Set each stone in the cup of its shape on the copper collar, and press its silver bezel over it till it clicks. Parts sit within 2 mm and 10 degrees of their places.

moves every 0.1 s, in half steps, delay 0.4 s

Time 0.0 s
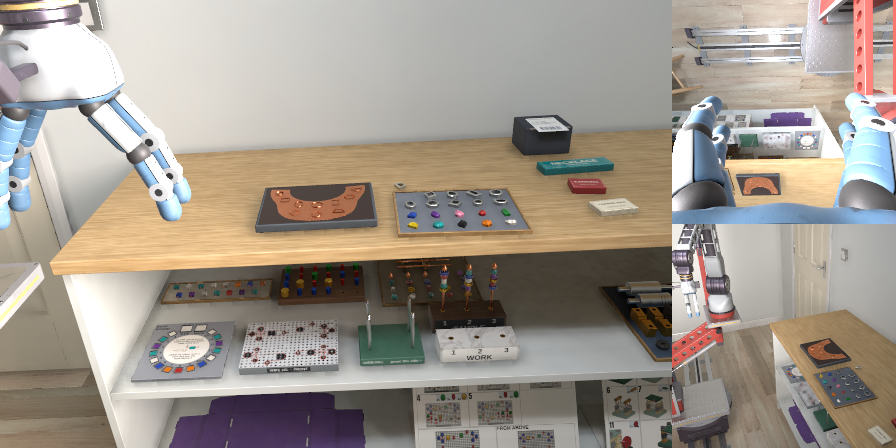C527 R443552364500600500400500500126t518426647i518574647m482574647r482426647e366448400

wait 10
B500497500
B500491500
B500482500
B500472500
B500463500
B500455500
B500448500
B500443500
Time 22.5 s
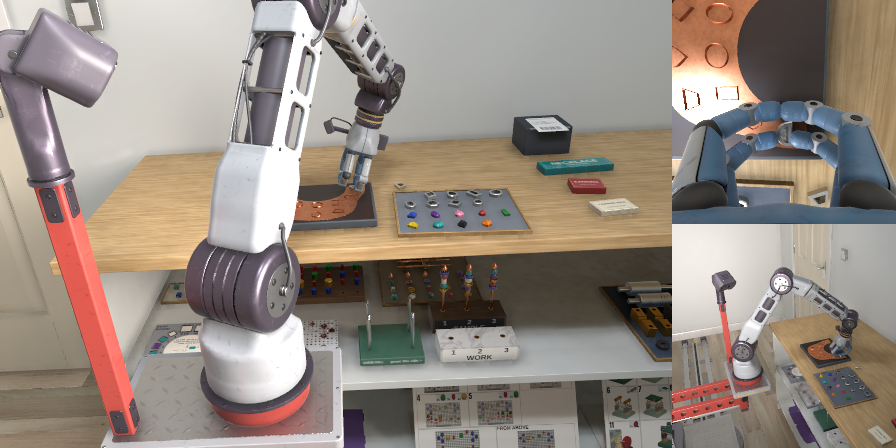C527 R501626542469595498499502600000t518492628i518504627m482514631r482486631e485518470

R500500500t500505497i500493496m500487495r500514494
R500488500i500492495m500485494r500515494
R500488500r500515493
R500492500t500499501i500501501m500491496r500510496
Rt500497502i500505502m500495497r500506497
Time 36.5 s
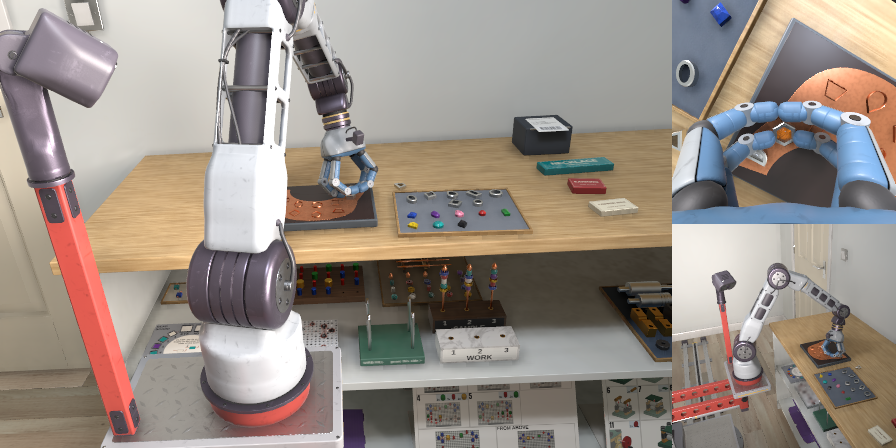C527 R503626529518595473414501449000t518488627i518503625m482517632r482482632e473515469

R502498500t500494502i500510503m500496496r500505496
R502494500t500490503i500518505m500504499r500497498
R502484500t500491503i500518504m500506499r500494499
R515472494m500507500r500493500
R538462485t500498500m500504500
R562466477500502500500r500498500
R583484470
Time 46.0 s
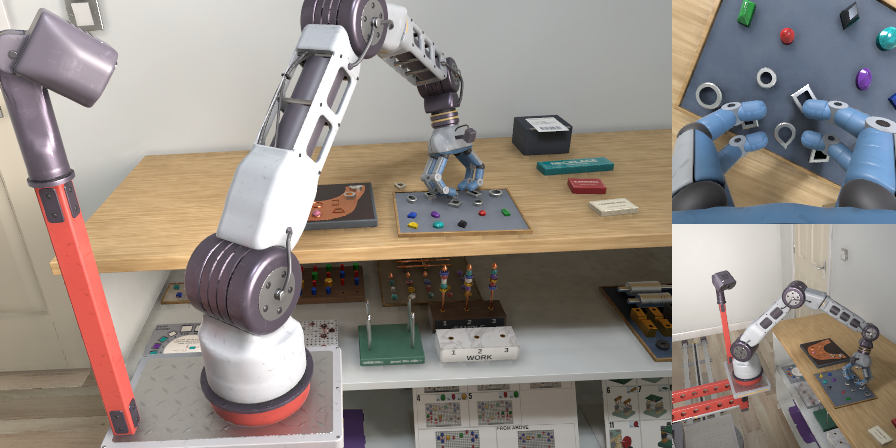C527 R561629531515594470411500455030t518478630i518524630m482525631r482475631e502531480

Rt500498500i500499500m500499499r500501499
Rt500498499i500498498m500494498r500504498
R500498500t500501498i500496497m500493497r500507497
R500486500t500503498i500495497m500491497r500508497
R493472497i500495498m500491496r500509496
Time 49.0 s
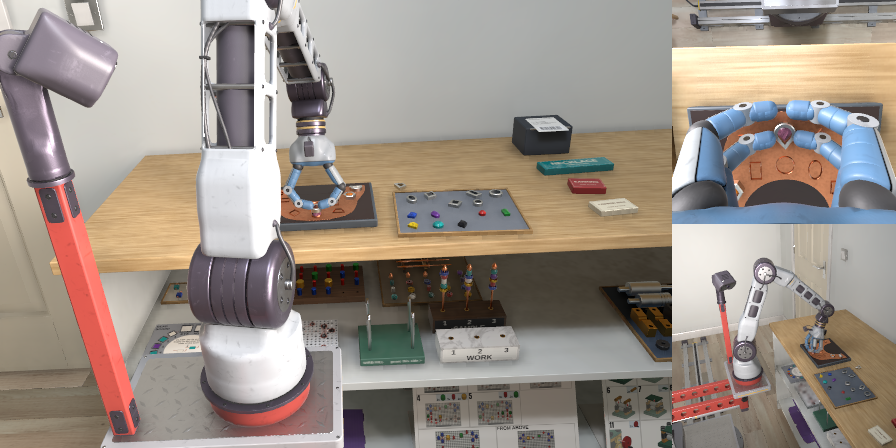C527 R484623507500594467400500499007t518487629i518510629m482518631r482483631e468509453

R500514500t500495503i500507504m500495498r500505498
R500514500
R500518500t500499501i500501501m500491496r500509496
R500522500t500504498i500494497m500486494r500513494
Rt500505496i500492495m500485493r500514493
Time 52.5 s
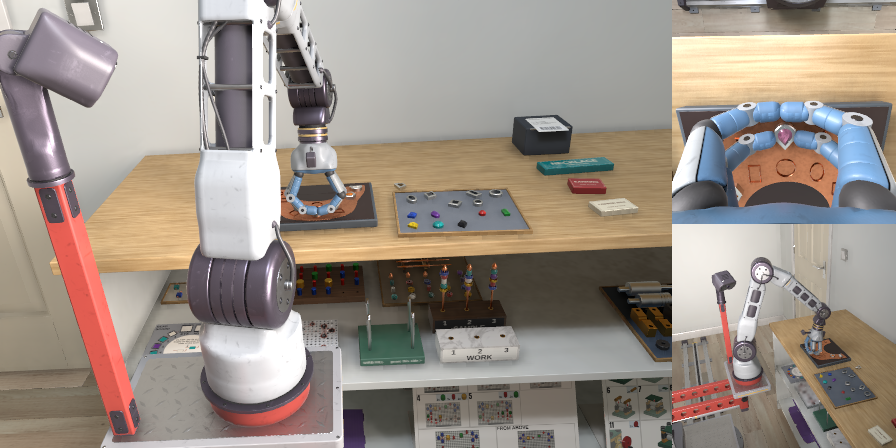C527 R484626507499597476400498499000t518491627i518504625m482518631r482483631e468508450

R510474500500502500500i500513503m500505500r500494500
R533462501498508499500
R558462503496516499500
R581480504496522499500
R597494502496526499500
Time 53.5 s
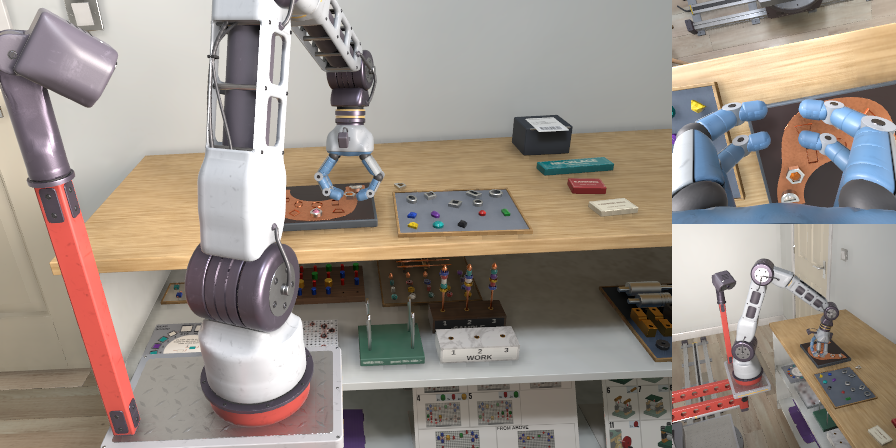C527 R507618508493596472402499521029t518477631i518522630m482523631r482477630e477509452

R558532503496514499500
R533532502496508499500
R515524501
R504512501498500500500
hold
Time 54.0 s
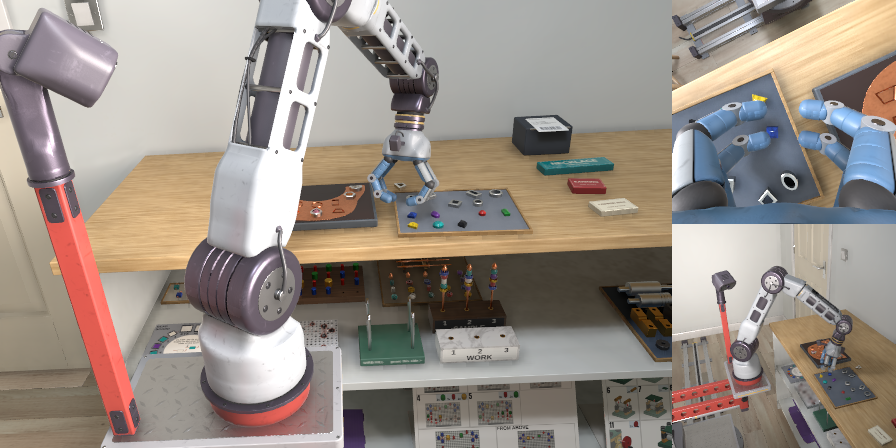C527 R530625508486595470409499541029t518477631i518522630m482523631r482477630e491516462

hold
hold
hold
R498510500t500504500i500497500m500497500r500503500
R498518500t500508500i500494500m500493500r500506500
R500514500t500510500i500491500m500490500r500509500
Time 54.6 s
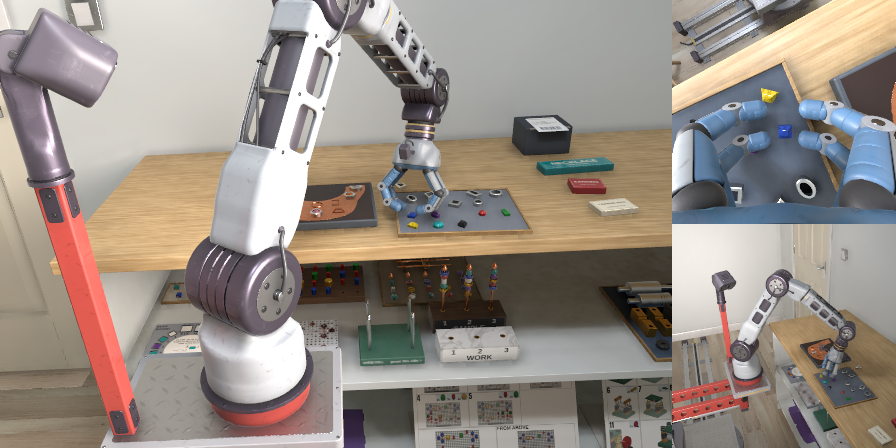C527 R532628508485594469409500542029t518477631i518522630m482523631r482477630e493518464

R500504500t500506500r500508500
Rt500499499i500497499m500497498r500503499
Rt500496500i500499500m500499500r500501500
Rt500501500i500497500m500497500r500503500
Rt500504501r500504501
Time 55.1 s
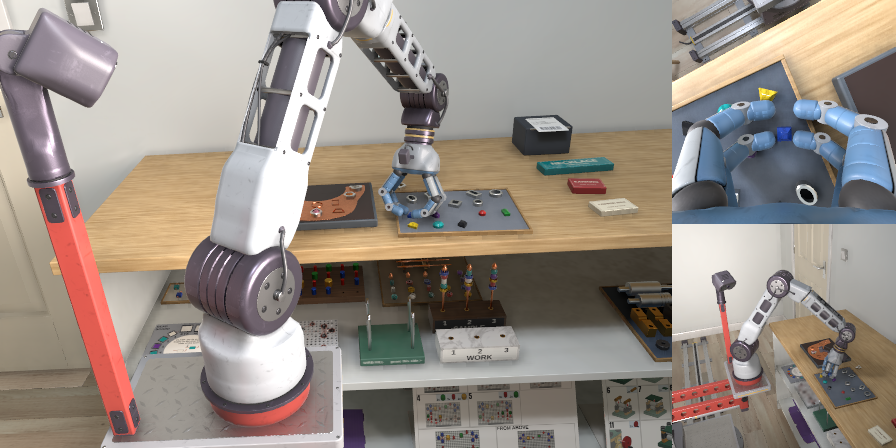C527 R532630508485594469409500542014t518486631i518516631m482515631r482484631e494518465

Rt500505500i500497500m500499500r500500501
R500496500t500500499i500499499m500497498r500502498
R500480500t500501498i500496498m500494497r500505497
R494464501t500501498i500496497m500494496r500506496
R469456507500494500500m500493496r500507496
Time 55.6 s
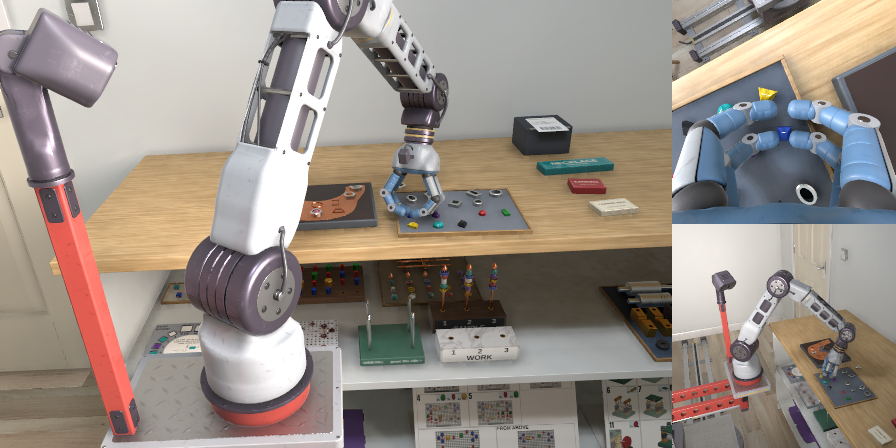C527 R532630508486594469409500542007t518488631i518511630m482513631r482487631e494518465

R440458516500488500500t500502499i500497498m500492496r500508496
R411468525500484500500t500502499i500497499m500491495r500509495
R394480531500480500500
R386490533500478500500
R386496533500478500500
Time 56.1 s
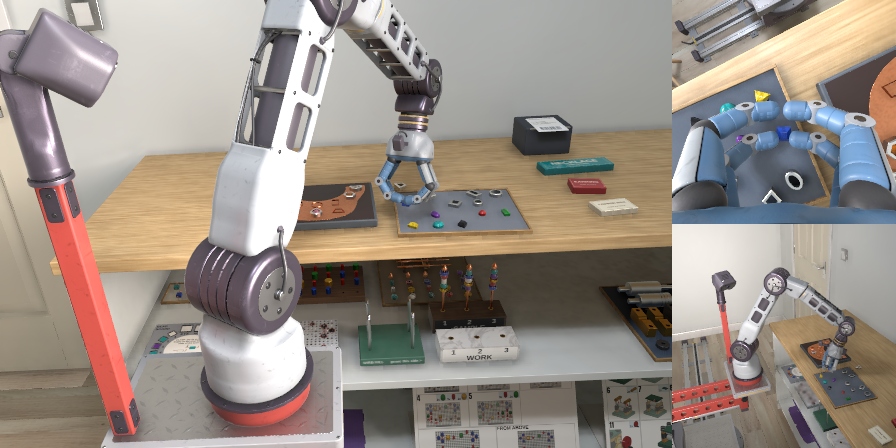C527 R525621510487594469408500538001t518489629i518507627m482513631r482486631e488515461

R386500531500478502500
R386500531500478502500
R386500533500480502500
R390504532500480502500
R407518526500482502500
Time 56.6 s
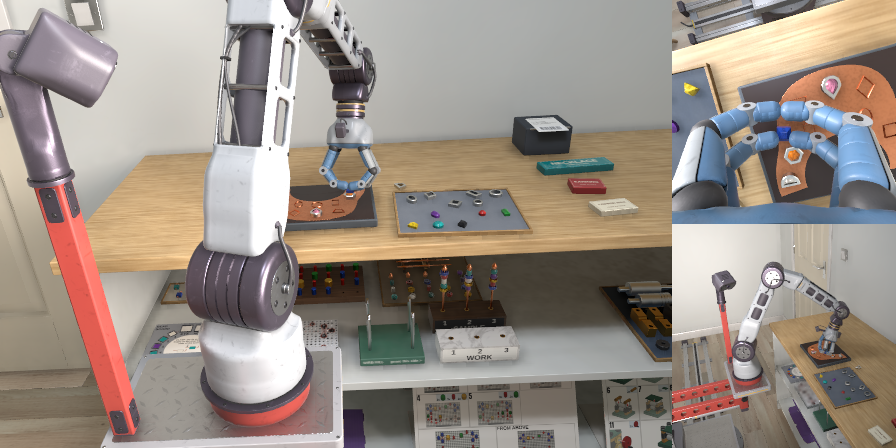C527 R498618518494594467402501521000t518490628i518505627m482513631r482486631e477512461

R429530521500488502500
R458530512500492502500
R481524506
R494512501
hold
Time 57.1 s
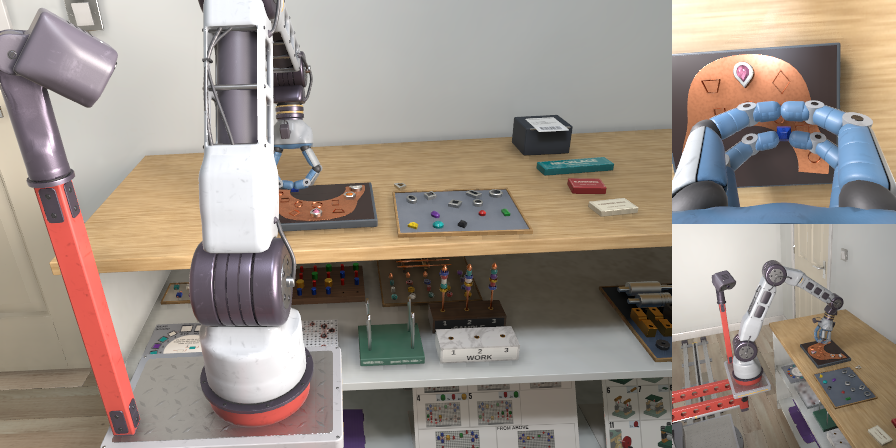C527 R468622527500594466400500501000t518490628i518505627m482513631r482486631e464514468

hold
hold
R500502500501500498500
hold
R500504502
R500504502
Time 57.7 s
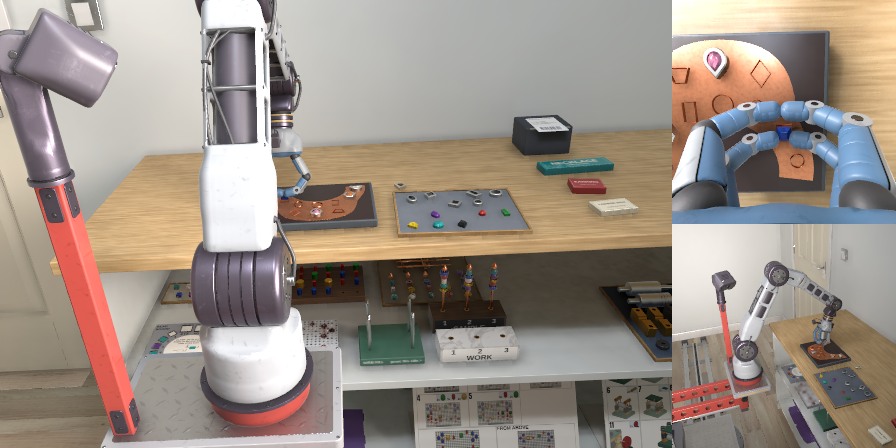C527 R466625528500594466400500499000t518490628i518505627m482513631r482486631e463515469

R500504500
R500504498
hold
hold
hold
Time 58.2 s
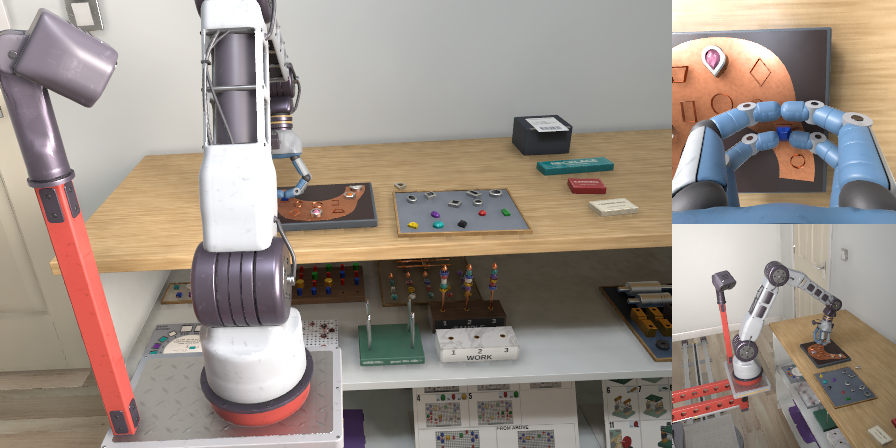C527 R466626528501594467400501499000t518490628i518505627m482513631r482486631e463515470

R500502500t500499500i500502500m500493496r500507496
Rt500493502i500509502m500501498r500500498
Rt500486503i500518504m500510500r500491500
R500498500t500485503i500518503m500513500r500488500
R500486500i500513502r500489501
R504476501
R529466499500504500500
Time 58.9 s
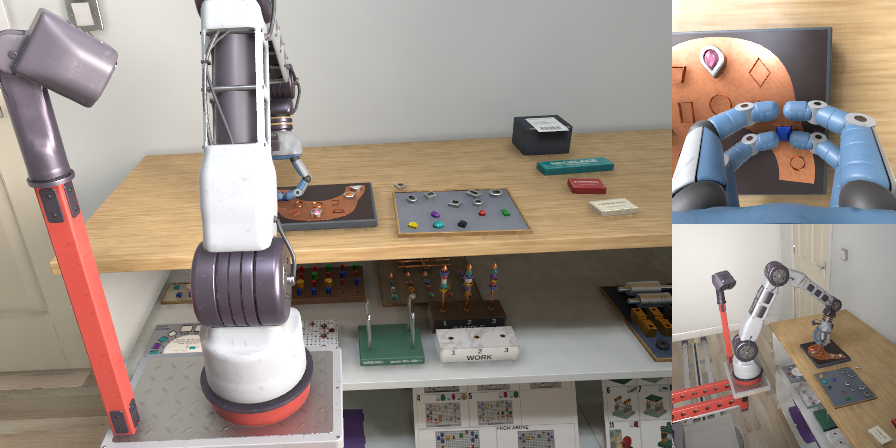C527 R466626528501594467400501499008t518486629i518510628m482513630r482486630e463515470

R556462495500510500500t500500499
R585474493500516500500
R603490492498518500500
R613498492498520500500
R613500490500520498500
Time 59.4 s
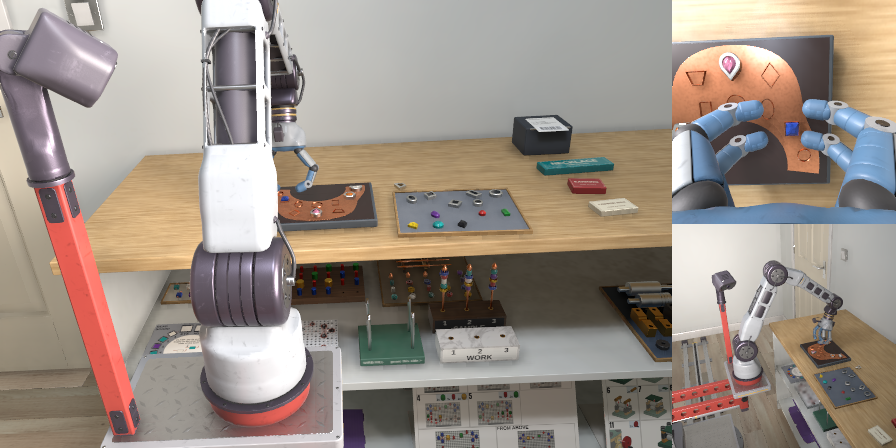C527 R470620528500594467400501502036t518473631i518526631m482526630r482474631e464514468

R613500490500520498500
R611500493500520500500
R613502492500520500500
R613502490500518498500
R613500490500518498500
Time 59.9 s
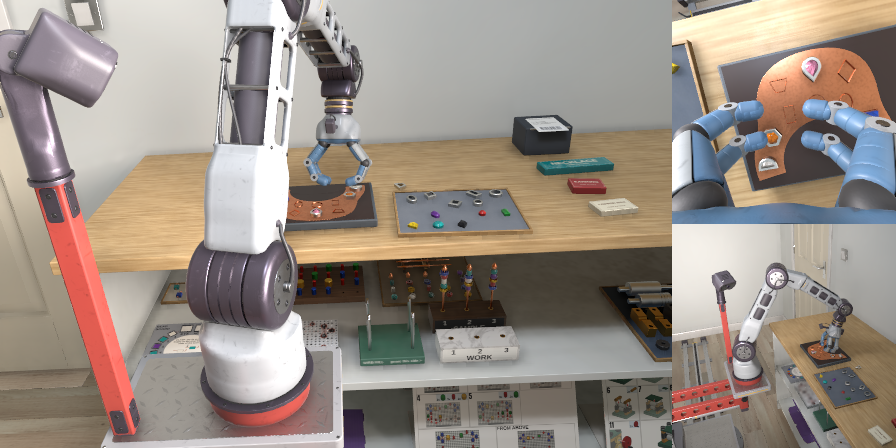C527 R502618525493594467402500522036t518474630i518526631m482526630r482474631e478515467

R611502493500520498500
R611514493500520498500
R609526493500520500500
R595534494500516500500
R573536495500512498500
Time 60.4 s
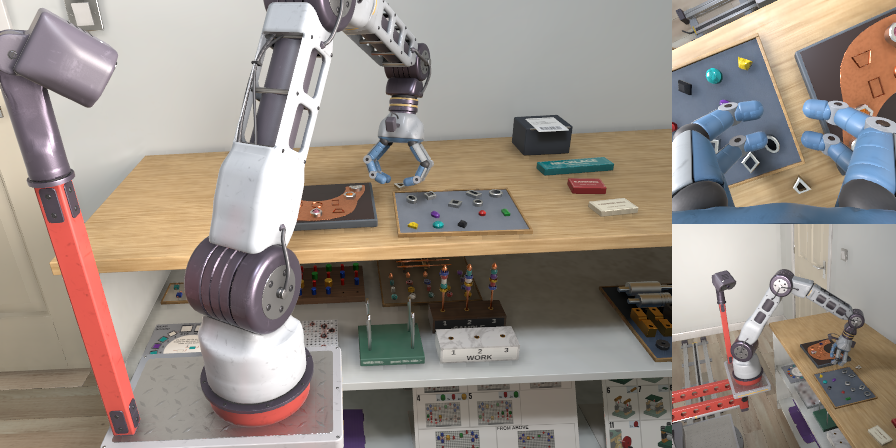C527 R532618522487594469408500540036t518474630i518526631m482526630r482474631e493520469

R544528496500508498500
R520520497
R506510501
R502504500500500500500
R500500500
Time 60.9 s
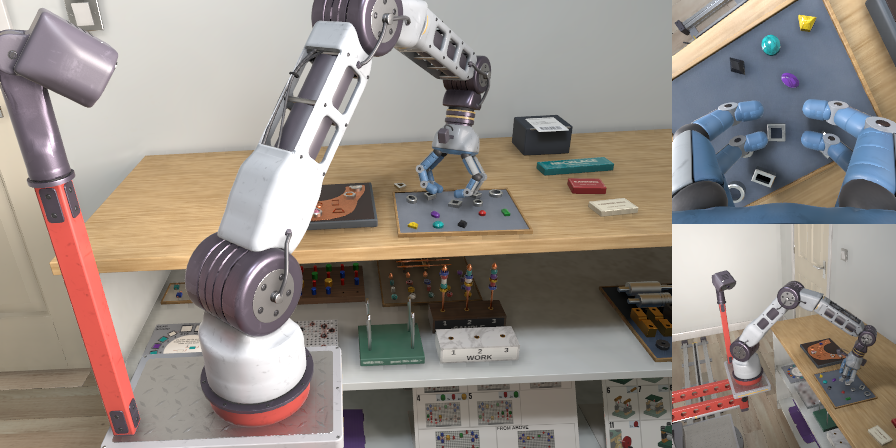C527 R555626520482594471415500552036t518474630i518526631m482526630r482474631e508530473

hold
hold
hold
R500508500t500504500i500496500m500497500r500504500
R500516500t500508500i500493500m500493500r500507500
Rt500510500i500490500m500490500r500510500
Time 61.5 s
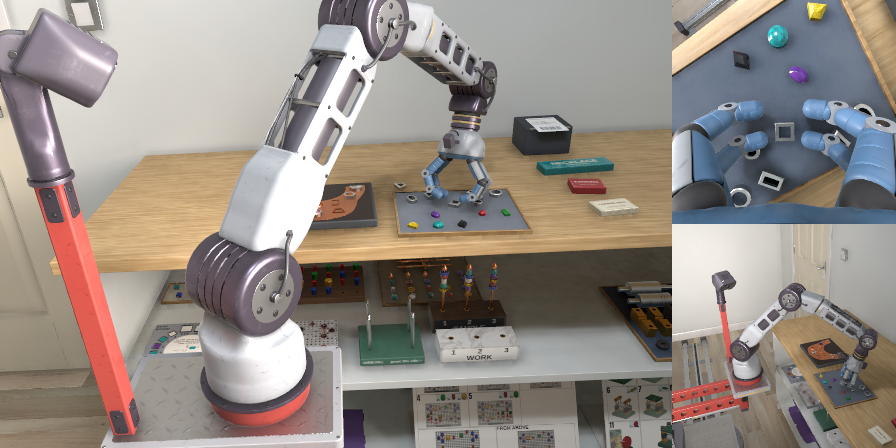C527 R556628520482594471415500553036t518474630i518526631m482526630r482474631e509530474

Rt500510500i500489500m500489500r500511500
Rt500507500i500495500m500495500r500505500
Rt500505500i500495500r500502500
Rt500494499i500498498m500497498r500504498
Rt500496498i500494496m500492496r500508495
Rt500500497i500491494m500488493r500513493
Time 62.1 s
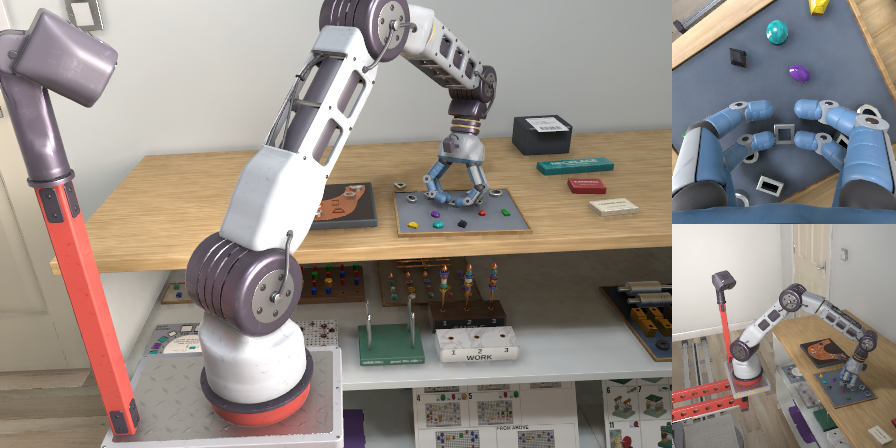C527 R556630520482594471415500552013t518486631i518515631m482517631r482484631e509531474

R498498500t500504497i500491495m500487493r500514492
R498486500i500495497
R492472500500502500500i500498499
R466462504500510500500
R436458507500520500500i500500501
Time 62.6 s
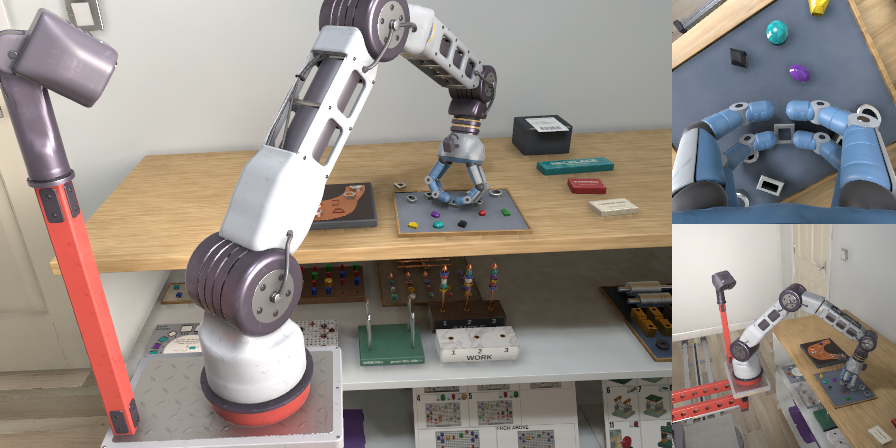C527 R556630520482594471415500552008t518484629i518508627m482517631r482484631e509531474

R408462509500528500500
R389474509500534500500
R381486511500536500500
R384496513500536502500
R384500513500538502500
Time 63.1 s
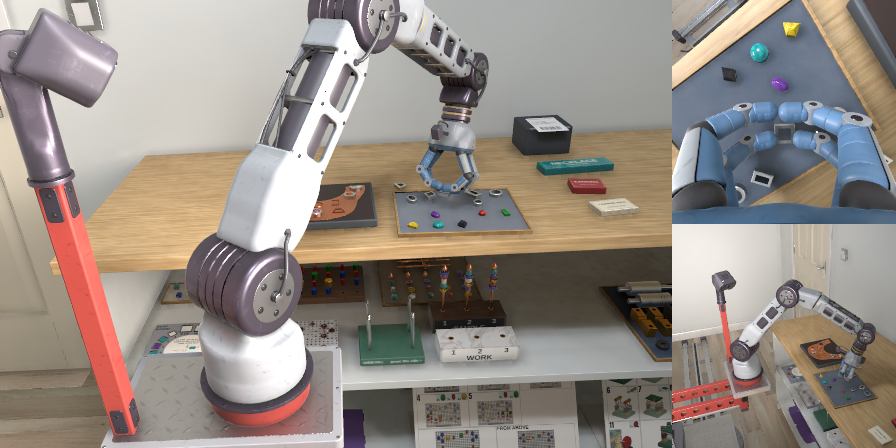C527 R545621521480594473421500561000t518488627i518504625m482517631r482484631e501524470

R384500513500538502500
R382500513500536502500
R384500513500536502500
R384500513500536502500
R386500512500536502500
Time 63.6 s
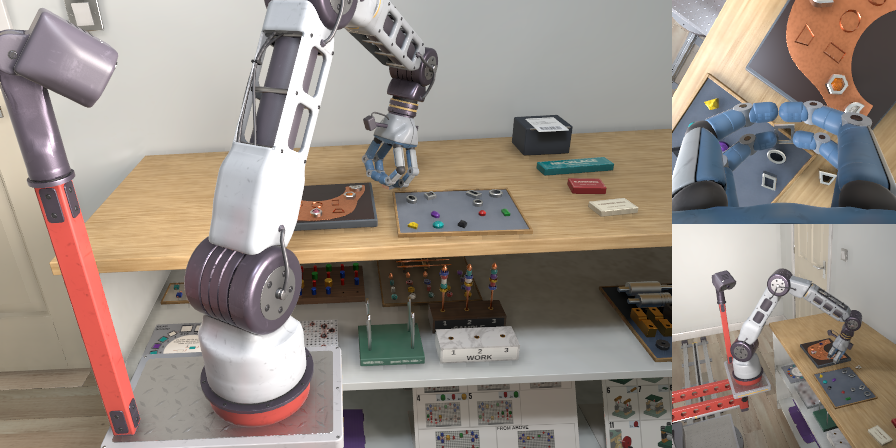C527 R517618525473594480443501582000t518488627i518504625m482517631r482484631e489517465

R386500512500538502500
R390502513502536500500
R406510512502530500500
R430518508500522502500
R460520505500512502500
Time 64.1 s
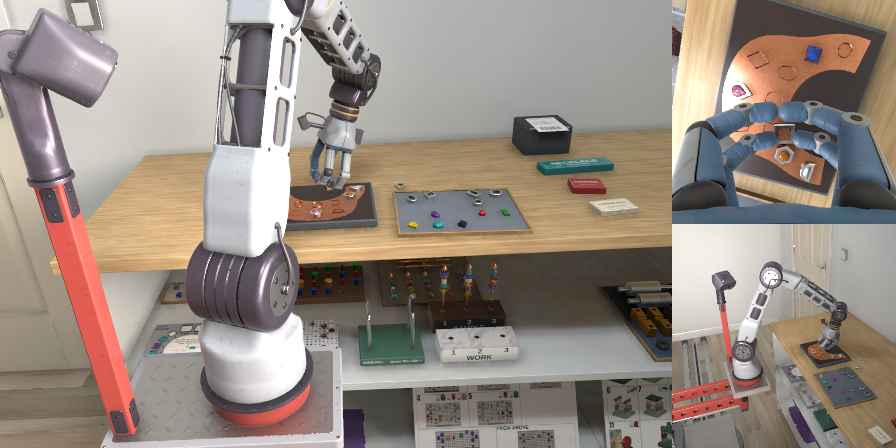C527 R484619529467594491474501597000t518488627i518504625m482517631r482484631e476511459

R484518502500506502500
R494508501
hold
R500500500
hold
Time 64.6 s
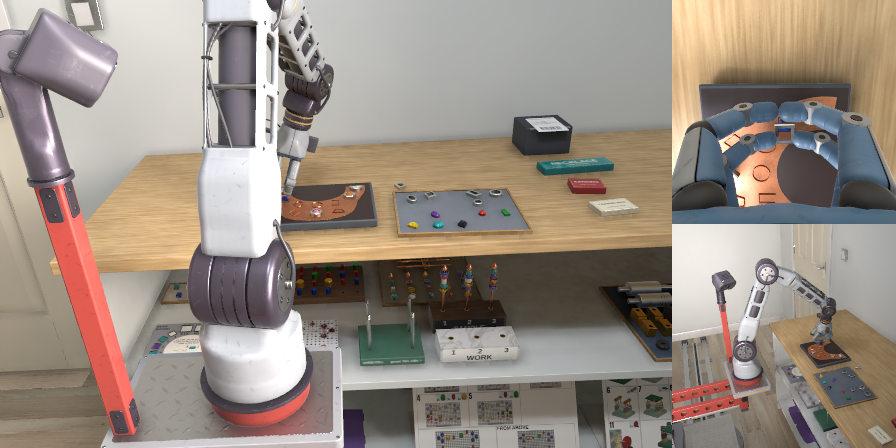C527 R462622532466594499498500600000t518488627i518504625m482517631r482484631e468509456

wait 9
R500504500
R500508500502502500500
R500510500
R500512500
R500514500
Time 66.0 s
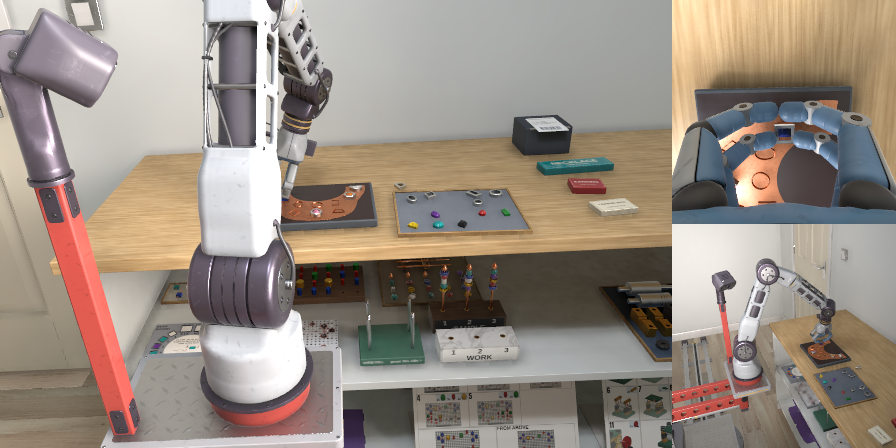C527 R462623532466594500499500600000t518488627i518504625m482517631r482484631e468510457

R500514500
R500518500
R500524500
Rr500514494
Rr500514495
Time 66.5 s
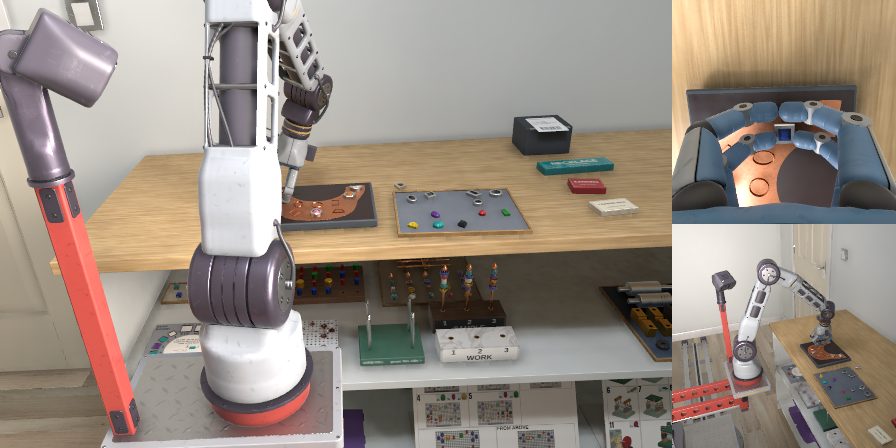C527 R462626532466594501500499600000t518488627i518504625m482517631r482484631e469510458

R502504500
R502492500
R502492500
Rm500486493
hold
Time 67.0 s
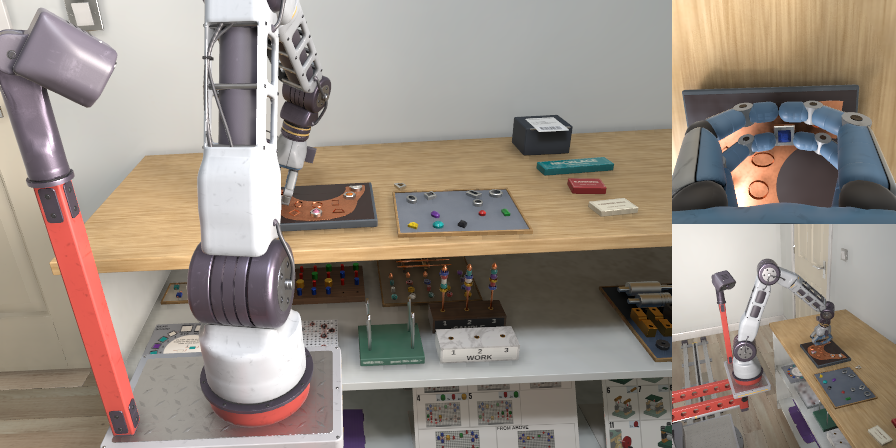C527 R462626532467594501500499600000t518488627i518504625m482517629r482484629e468510458

hold
hold
hold
R500496500
hold
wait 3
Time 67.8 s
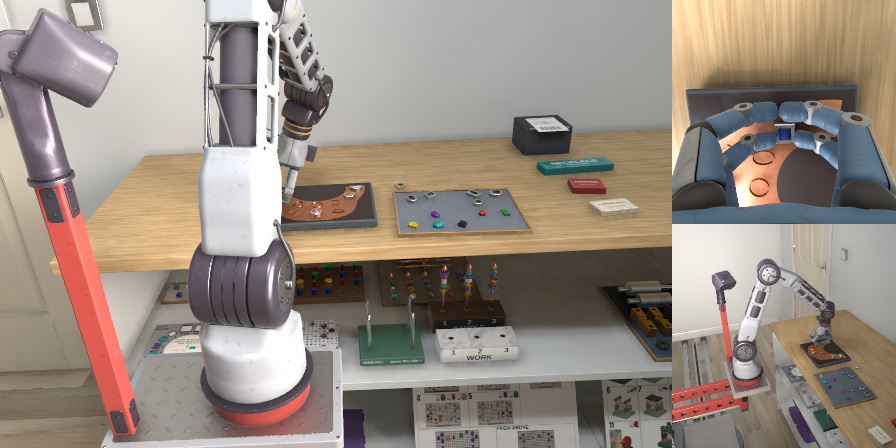C527 R462626532466594501500499600000t518488627i518504625m482517631r482484631e469510458

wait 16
R500498500t500499501i500501500m500488493r500512493
Rt500496502i500508503m500494496r500505496
R500492500t500492503i500515504m500502498r500497498
R504480499t500492503i500516504m500505499r500495499
R528466487500508498500i500511503m500506500r500494500
R558462474500518498500m500504501r500496501
R588474463500526500500
R609492456498532500500
R616500452498534500500
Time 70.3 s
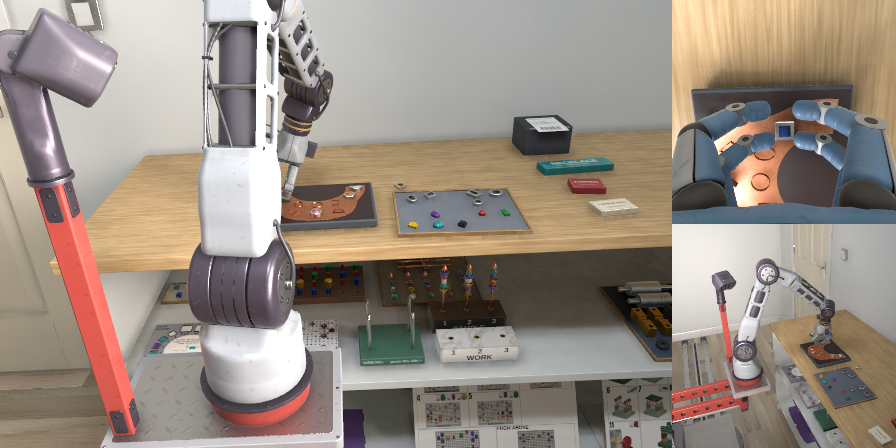C527 R464622531466594501502499600024t518479630i518519630m482520630r482480630e469509454

R618500450500534500500
R618500450500534498500
R618502450498534499500
R618512452498534499500
R616522452500534498500
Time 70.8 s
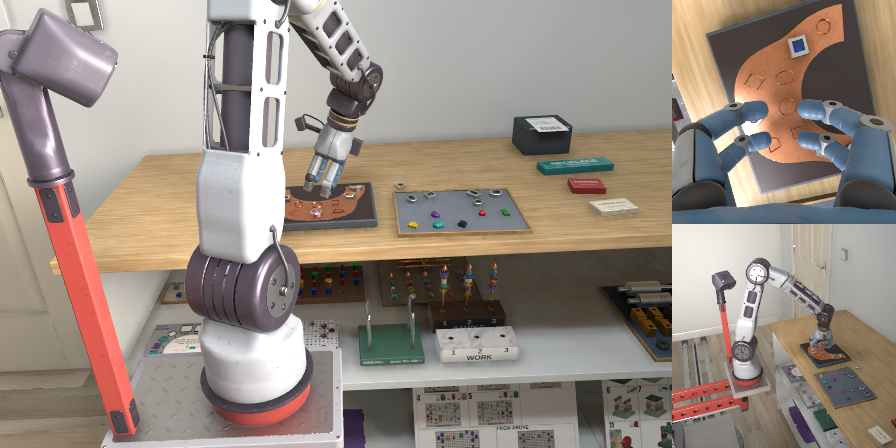C527 R492618519467594511531500595027t518478631i518521631m482522631r482478631e475507444

R599530458500528498500
R579534467498522499500
R549534480498514499500
R522528491500508498500
R507516496
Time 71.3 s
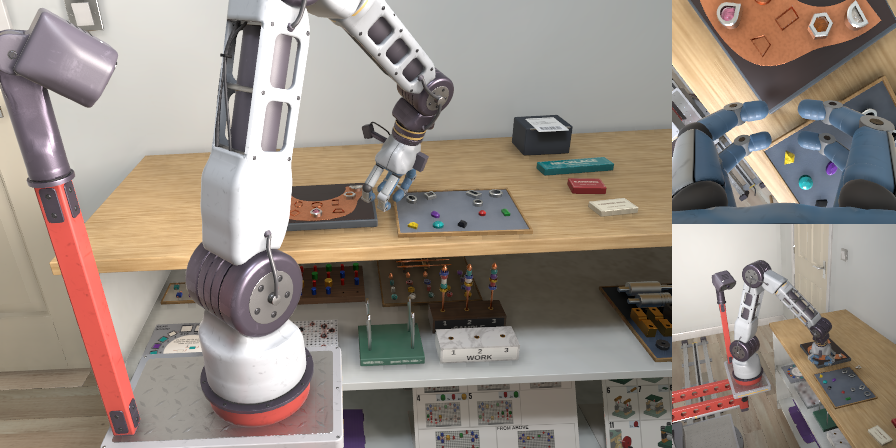C527 R521621507471594520557500582027t518478631i518521631m482522631r482478631e482507441

R502506500
hold
hold
R498508500t500503500i500498500m500498500r500502500
R499516502500498498500t500506500i500495500m500495500r500505500
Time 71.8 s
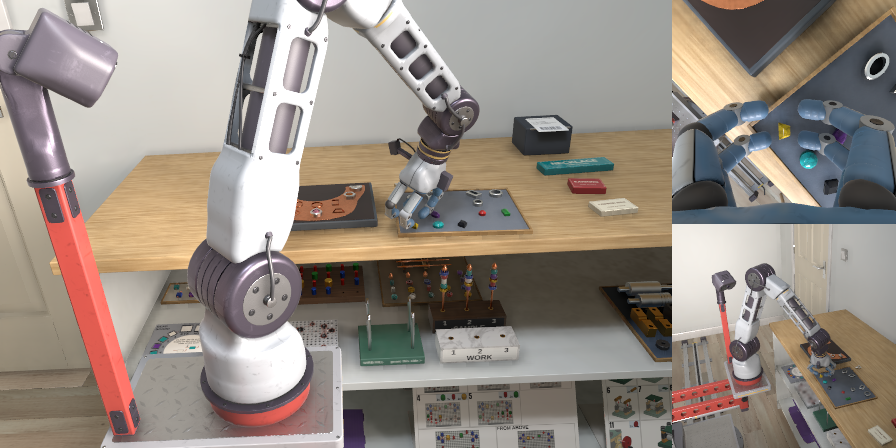C527 R530628503474594522564500577027t518478631i518521631m482522631r482478631e489509443

R499512502t500509500i500491500m500491500r500509500
Rt500509500i500495500m500493500r500505500
R500500500t500502500i500495500m500495500r500505500
Rt500501500i500496500m500495500r500505500
Rt500501500r500504500
Rt500501499i500497498m500497498r500503498
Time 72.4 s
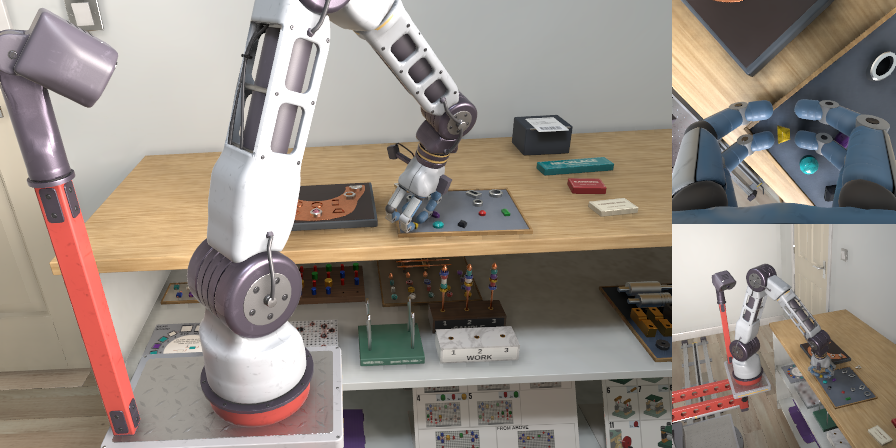C527 R529630503474594521564500577013t518486631i518515631m482516631r482484631e490510444

Rt500502498i500495497m500494496r500506496
Rt500502498i500495497m500493496r500507496
R500496500t500502498i500495497m500492495r500508495
R500482500t500502499m500491495
R496464501500498500500
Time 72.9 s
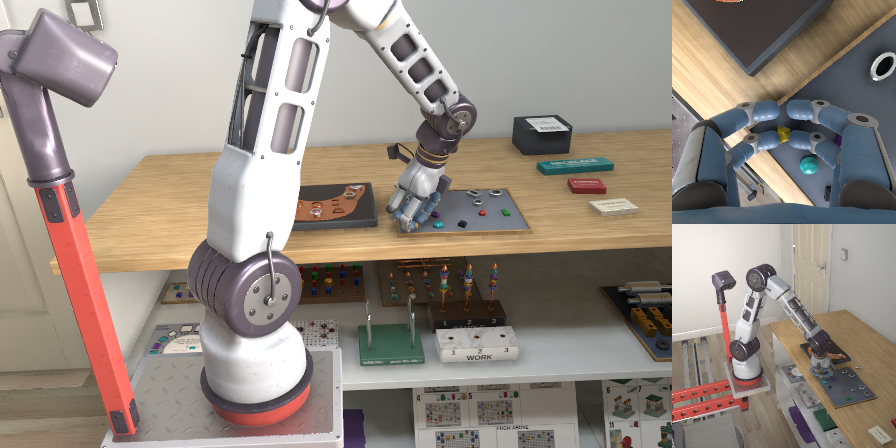C527 R529630503474594521564500577005t518489630i518510630m482512631r482488631e490510444

R473456508500486500500
R446458517498472500500
R420468525500460500500i500499500
R402478531500450502500m500492496
R395488533500446502500t500499500r500508496
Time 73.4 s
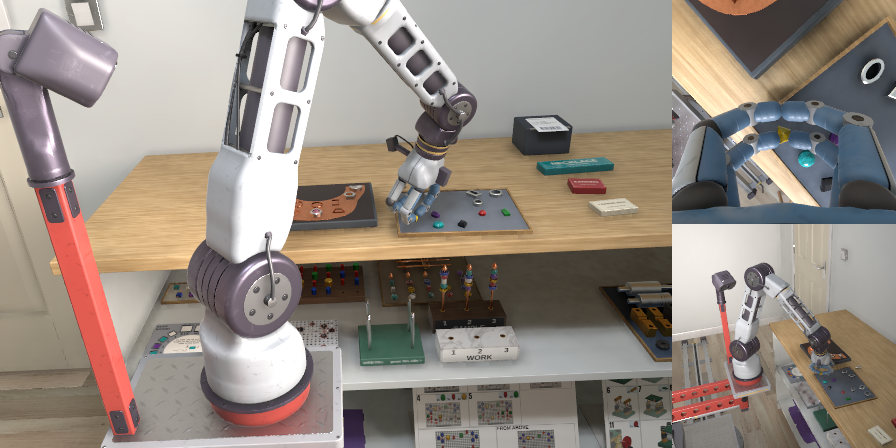C527 R527624504473594520560500580000t518491628i518505627m482512631r482488631e486508442

R397500532500446502500i500500499r500507496
R412516527500452502500t500499502i500505503m500498500r500503500
R431528522500464502500m500497500
R458530514500478502500i500504503
R481524506500490502500m500496499r500504499
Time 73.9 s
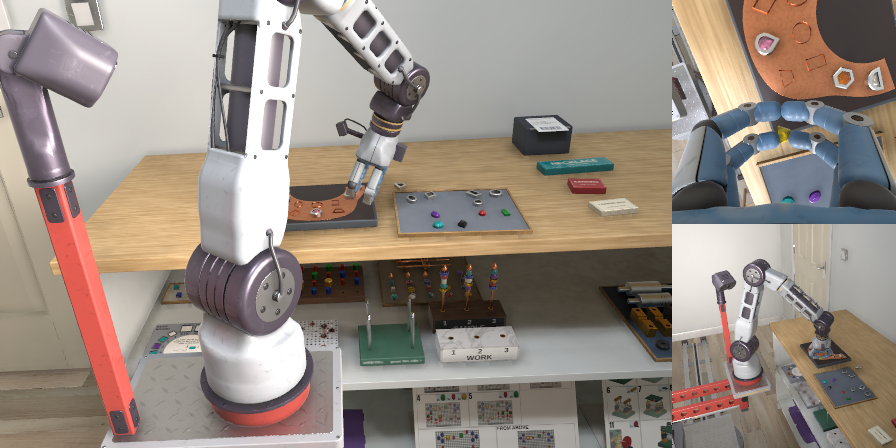C527 R501618512467594506519500598000t518490628i518505627m482512631r482488631e477507443

R494514501m500496498
hold
R500500500500500500500m500496497r500505497
Rm500495497
hold
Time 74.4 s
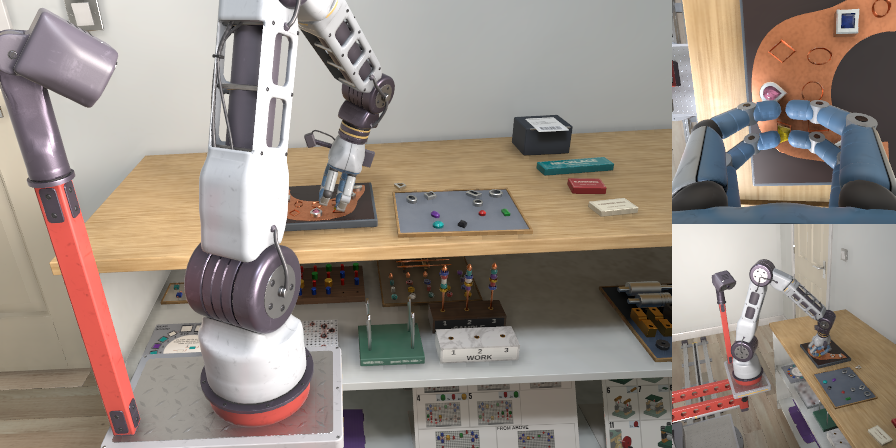C527 R491625515466594500500500600004t518490630i518510630m482512632r482488632e477508449

R502500500501500504500m500494496r500506496
R502500500501500506500
hold
R500504500500500502500m500493496r500507496
hold
